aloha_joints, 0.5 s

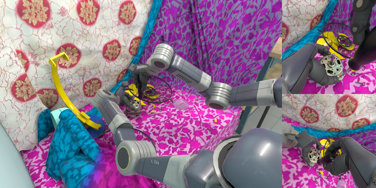R joints -5 62 -36 75 4 -99 49, 619 -25 187, 8 1 -100, 97 -24 7, 20, tips 15 30 124, 23 64 125, 6 65 125, -10 41 58, -21 40 53. L joints 3 63 -33 28 77 -60 -14, 675 -15 60, -28 -58 -76, -91 43 0, 68, tips 15 -6 125, 24 -88 126, 7 -89 125, -11 -43 56, -22 -42 51. Torso joints 478. Camera 73 441 675, 61 -52 -59, -66 -75 -2
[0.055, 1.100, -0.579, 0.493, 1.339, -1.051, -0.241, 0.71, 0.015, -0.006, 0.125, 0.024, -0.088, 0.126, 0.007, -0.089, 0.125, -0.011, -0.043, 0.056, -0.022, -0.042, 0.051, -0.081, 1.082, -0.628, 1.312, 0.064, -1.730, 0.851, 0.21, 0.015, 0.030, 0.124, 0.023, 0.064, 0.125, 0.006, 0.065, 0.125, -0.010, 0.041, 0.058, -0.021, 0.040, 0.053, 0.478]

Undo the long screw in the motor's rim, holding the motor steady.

[0.055, 1.100, -0.580, 0.495, 1.339, -1.052, -0.239, 0.56, 0.019, -0.049, 0.116, 0.022, -0.067, 0.124, 0.006, -0.065, 0.120, -0.011, -0.043, 0.056, -0.021, -0.041, 0.051, 0.069, 1.152, -0.507, 1.113, 0.760, -1.516, -0.301, 0.05, 0.015, 0.046, 0.119, 0.022, 0.058, 0.123, 0.006, 0.057, 0.122, -0.011, 0.042, 0.056, -0.021, 0.041, 0.051, 0.478]
